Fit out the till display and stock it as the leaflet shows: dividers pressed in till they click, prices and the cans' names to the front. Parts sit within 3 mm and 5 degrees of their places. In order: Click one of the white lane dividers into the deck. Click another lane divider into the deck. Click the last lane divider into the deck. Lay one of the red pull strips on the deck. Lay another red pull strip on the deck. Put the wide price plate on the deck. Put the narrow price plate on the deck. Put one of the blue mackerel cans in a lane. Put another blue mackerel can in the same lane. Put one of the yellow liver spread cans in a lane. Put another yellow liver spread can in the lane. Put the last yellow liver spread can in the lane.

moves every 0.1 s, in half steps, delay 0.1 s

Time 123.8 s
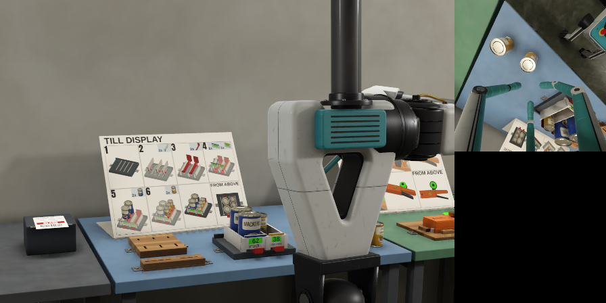C507 R576589656480594528416498445047t500470699i526515699m475515700e672526611

R554524485e538508416
R527526492503504501500
hold
hold
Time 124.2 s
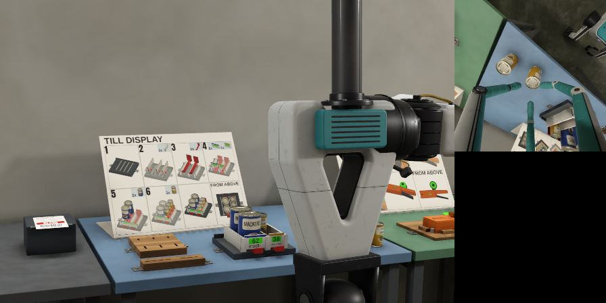C507 R585593655479592533414498449047t500470699i526515699m475515700e681527595

hold
hold
R501518496t500498500i501501500m498500500
R501538496502502499500t500497500i502501500m497501500
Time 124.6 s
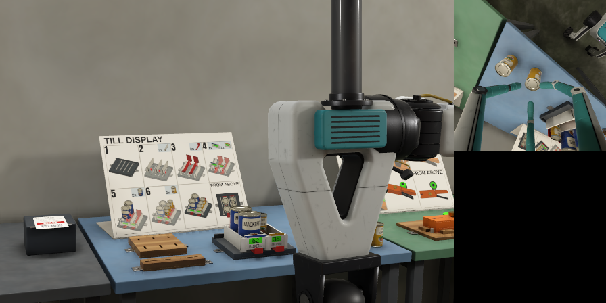C507 R585594655479592533414498449047t500470699i526515699m475515700e681527594

R502550495t500497500
R501546496
R499532496
R499520496
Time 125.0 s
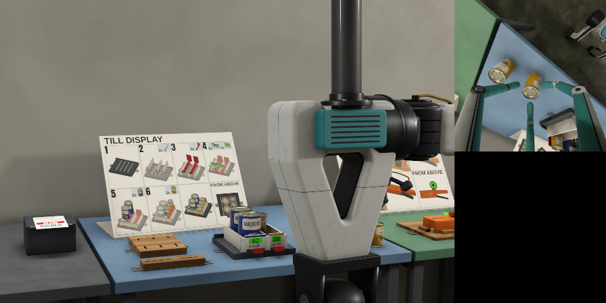C507 R586602655479592534414499450052t500467699i528516699m472516700e681527594

hold
R499502498
hold
hold
Rt500505500i496498500m504497500
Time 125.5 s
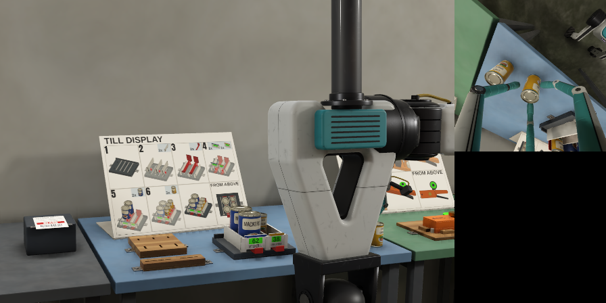C507 R586604655479592534414499450052t500467699i528516699m472516700e681527594

hold
Rt500505500i496497500m504497500
Rt500505500i496497500m505498500
Rt500505500i496497500m505498500
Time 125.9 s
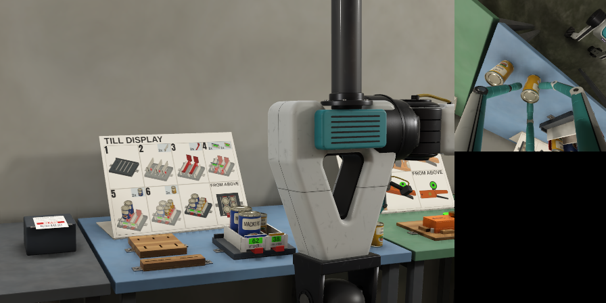C507 R586604655479592534414499450043t500473699i524514699m475514700e681527594

Rt500505500i500501500m501500500
Rt500502500i497499499m504498499
Rt500506498i490495497m511494497
Rt500511496i483489494m518489494
Rt500513496i481489494m519489493
